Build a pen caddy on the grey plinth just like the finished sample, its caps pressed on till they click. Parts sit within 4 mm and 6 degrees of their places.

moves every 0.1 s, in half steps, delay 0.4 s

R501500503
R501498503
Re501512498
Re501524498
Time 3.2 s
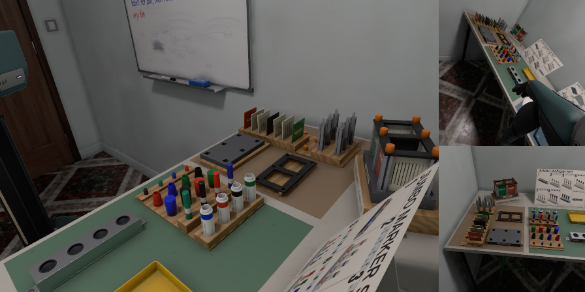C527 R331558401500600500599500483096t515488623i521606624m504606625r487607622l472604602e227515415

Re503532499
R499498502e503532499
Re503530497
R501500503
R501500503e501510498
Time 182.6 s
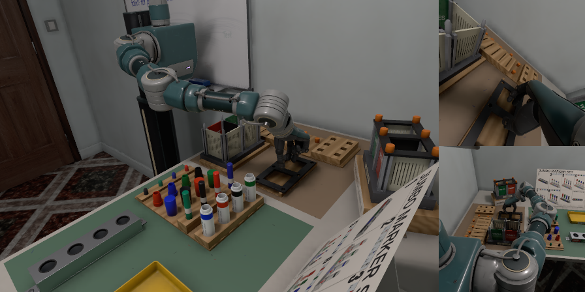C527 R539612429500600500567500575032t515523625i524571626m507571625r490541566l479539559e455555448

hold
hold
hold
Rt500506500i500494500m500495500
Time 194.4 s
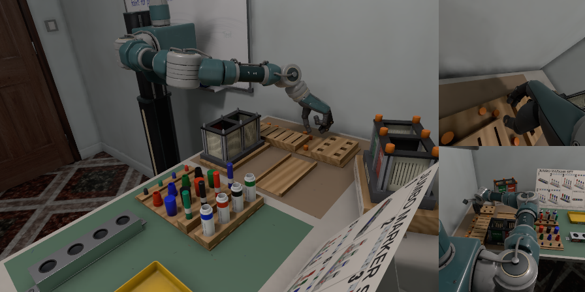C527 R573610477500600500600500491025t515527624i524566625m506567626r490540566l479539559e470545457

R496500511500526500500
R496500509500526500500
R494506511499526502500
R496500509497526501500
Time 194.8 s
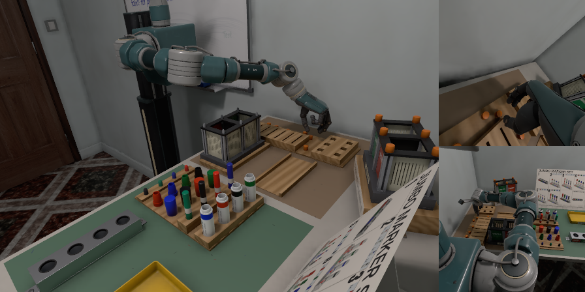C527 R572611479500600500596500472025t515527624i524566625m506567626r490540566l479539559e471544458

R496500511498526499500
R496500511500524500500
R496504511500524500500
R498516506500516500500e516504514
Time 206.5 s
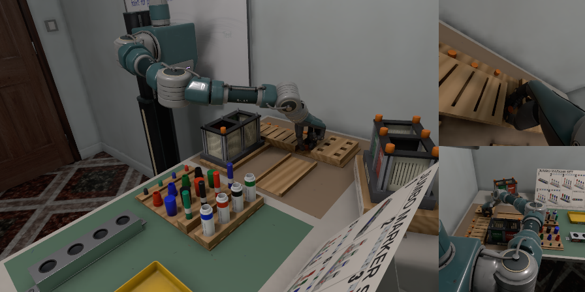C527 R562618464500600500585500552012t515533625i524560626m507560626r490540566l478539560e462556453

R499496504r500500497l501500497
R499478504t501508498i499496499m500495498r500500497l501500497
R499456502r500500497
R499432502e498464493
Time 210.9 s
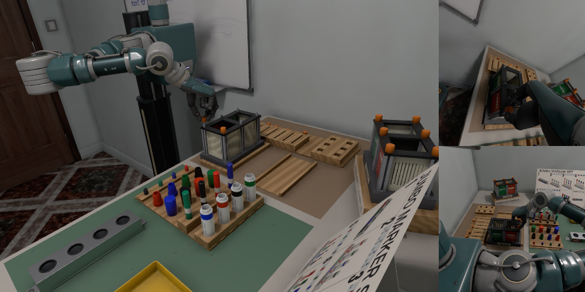C527 R480585459501600500593500537008t515535625i524558625m506558626r490542557l478542551e377538445

hold
hold
hold
hold
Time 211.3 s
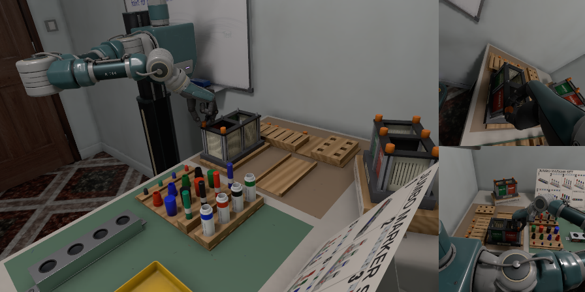C527 R480588459501600500593499537008t514534625i524558625m507558626r490542557l478542551e377539445

hold
R500498504t501504499i500498500m500497499
R500496504t501500500i500499500m500499500
Rt500499500i500501500m500501500
R501496503t499499500i500502500m500502500
R501494503t499498500i500503500m500503500
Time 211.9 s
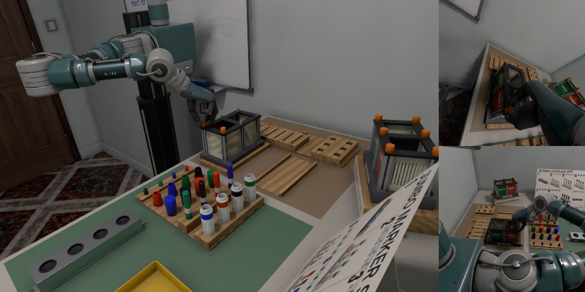C527 R480588459501600500593499537008t514534625i524558625m507558626r490542557l478542551e377539445

R499490502t500497500i500503500m500503500
R499468504t501494500i500507500m500507500r500499502l500499501
R507448505500502500500m500506499r500498506l500498505
R539446515500508500500
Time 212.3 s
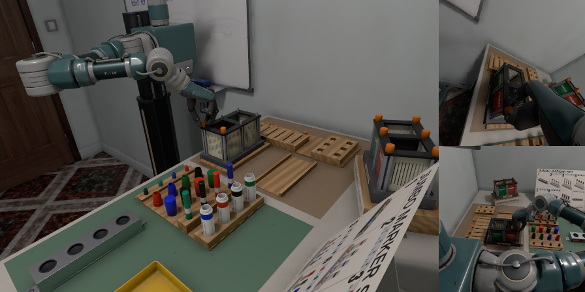C527 R480588459501600500593499537012t514532625i524559626m507560626r490542557l478542551e377539445

R574462525500512500500l500499503
R601484533500516500500r500500502l500500502e598472466
R610500537500520500500r500500502e607476470
R612506538500520500500r500500502l501500502e615478477
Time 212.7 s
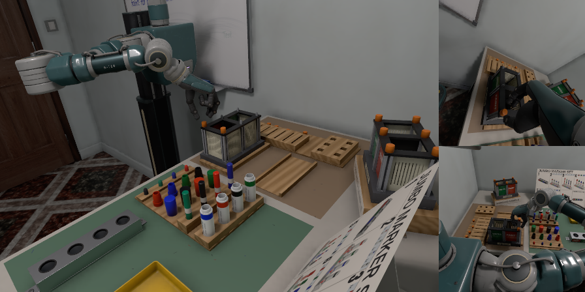C527 R481580460501600500593499536024t515527625i524566626m507567626r490540561l478540554e377538445

R611508539500520500500r500500502
R612508538499520497500m499499500r500500502l501500502
R612508538499520497500
R610508537501520498500
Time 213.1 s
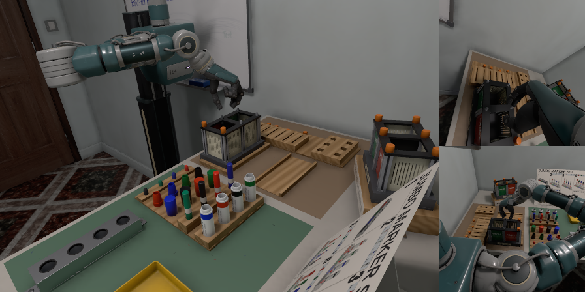C527 R499577465500600500597500526026t515526625i524567626m507567625r490540563l478539557e396533439

R610508537500520500500e620490521
R610510537498520499500e615494528
R613510536498520499500e613498536
R613512536501520498500e613500546
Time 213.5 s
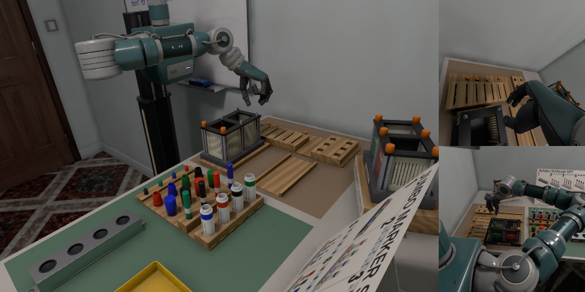C527 R525579473500600500599500511025t515526625i524567626m506567625r490540566l479539559e422530437

R609518534501520498500
R591544530498516499500
R570572524498512499500
R538598512499508497500
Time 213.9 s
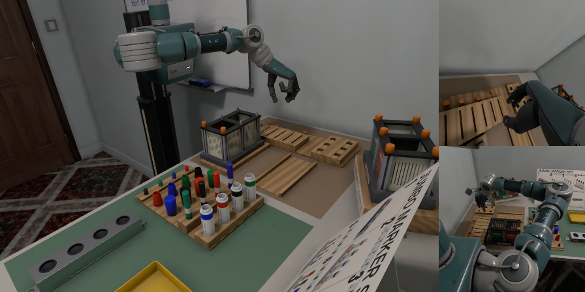C527 R545581480499600500600501498025t515526625i524567626m506566625r490540566l479539559e446529443

R513606505e518558509
R500594500
R497568501
R497538501500500500500
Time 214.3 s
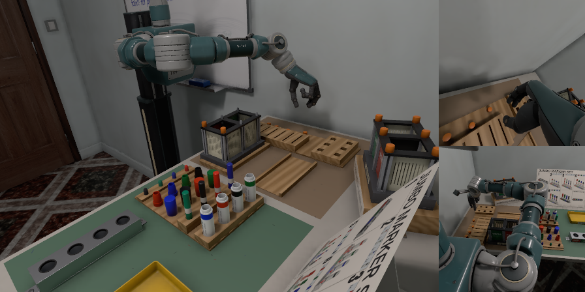C527 R565592486499600500599501486025t515526625i524567626m506566625r490540566l479539559e465533453

hold
hold
hold
hold
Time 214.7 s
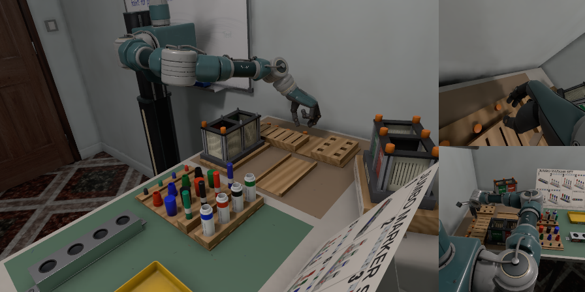C527 R565609486500600500599500485025t515526625i524567626m506566625r490540566l479539559e467543455

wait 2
R509506516
R518516526
R516526525
R508530514e511512511
R500530504
R499524502
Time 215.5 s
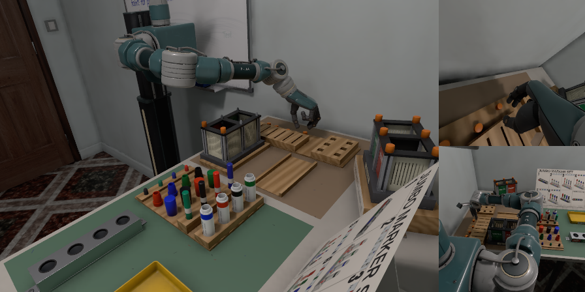C527 R566610487500600500599500485025t515526625i524567626m506566625r490540566l479539559e468544455

R499516502
hold
hold
hold
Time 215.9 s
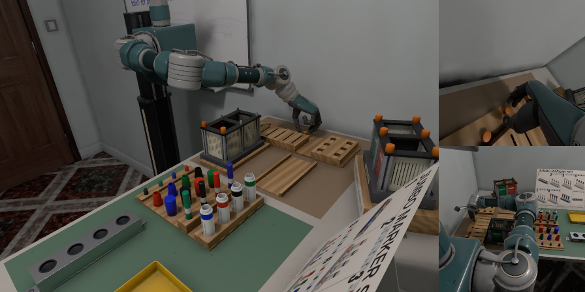C527 R568616490500600500599500485025t515526625i524567626m506566625r490540566l479539559e471547458

Rt500507500i500494500m500495500
hold
Rt500507500i500493500m500495500
Rt500507499i500493499m500495500
Rt500506499i500493499m500495500
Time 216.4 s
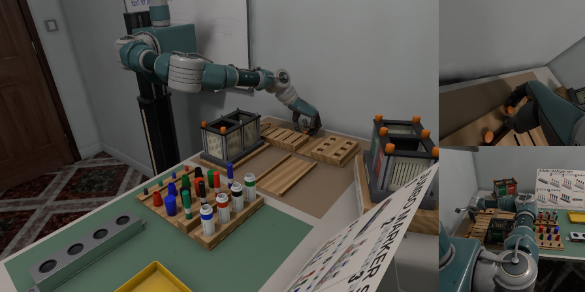C527 R568618490500600500599500485025t515526625i524567626m506566625r490540566l479539559e471548458

Rt500501500i500499500m500497500
Rt501506498i499498499m500499499
Rt502511497i499496499m500498498r500500497l500500497
R499488502m500497498
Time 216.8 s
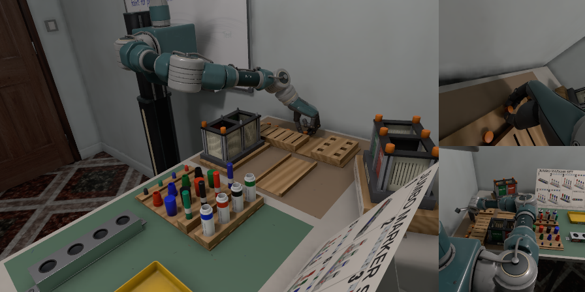C527 R568618490500600500599500485010t515534625i524559626m506560626r490540566l479539559e471548458

R499470502i499494498m500496498r500500497
R499448502r500500497l501501498
R499432504l501501498
R499412504r500500497l500501498
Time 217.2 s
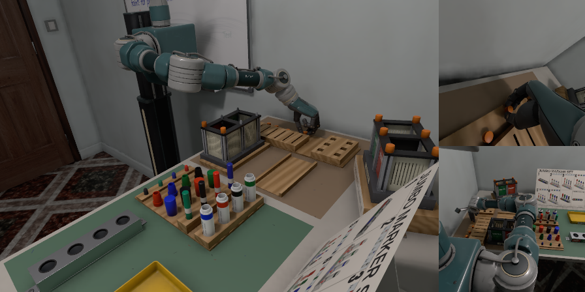C527 R568618490500600500599500485008t515535625i524558626m506560625r490540565l479539559e471548458

R499398504e498442499
R485396494r500501497l500500498e485438490
R461404483e462446475
R437426470l500501498e438462460
